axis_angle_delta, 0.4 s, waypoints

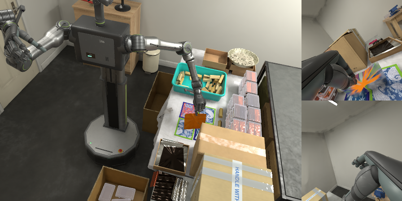R 707 6 1737, 8 83 -54, 91 16 38, 114, tips 18 -13 147, 25 124 148, 5 125 149, -15 125 145, -33 123 122. L 44 786 904, 44 16 -88, -83 -30 -47, 0, tips 17 -47 149, 19 -63 150, 8 -52 82, -11 -49 73, -25 -48 66. Camera 1434 668 2360, -69 -14 -71, -26 96 7

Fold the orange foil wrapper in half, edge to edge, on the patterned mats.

right position: 0.0 -0.1 0.1; rotation: 0.84 -0.54 -0.03 0.1
left position: 0.5 0.3 0.2; rotation: -0.23 0.80 -0.55 5.5; thumb: 0.1 -0.7 -0.2; index: 0.1 0.8 -0.2; middle: 0.0 0.0 0.0; ring: 0.0 0.0 0.0; little: 0.0 0.0 0.0
